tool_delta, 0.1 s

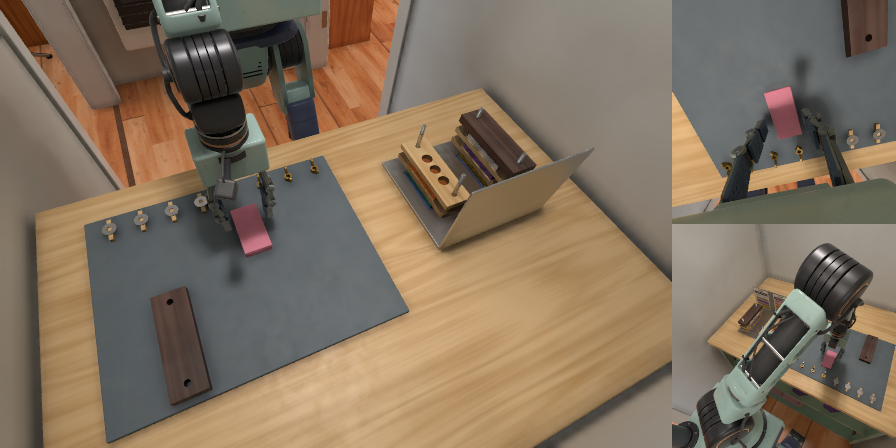R -127 532 355, 0 100 0, -91 0 -40, 61. Base. Camera 605, 4 84 53, 100 -5 0

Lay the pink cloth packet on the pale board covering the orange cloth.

R500500506500500500500 B500500500
